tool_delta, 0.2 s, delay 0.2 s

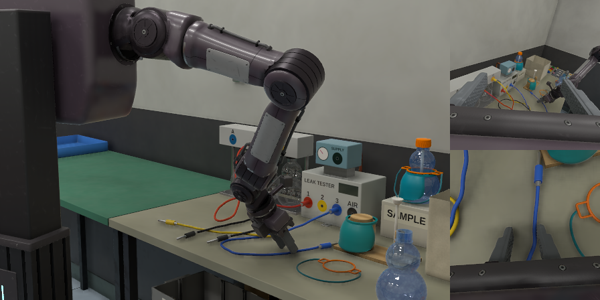R 153 503 1406, 48 82 32, 55 0 -84, 34. L -280 44 1778, 95 7 -32, -30 -13 -94, 110. Base. Camera 522, 0 18 98, 100 0 0

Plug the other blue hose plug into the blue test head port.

R527500486499500501500 L500500500500500500500
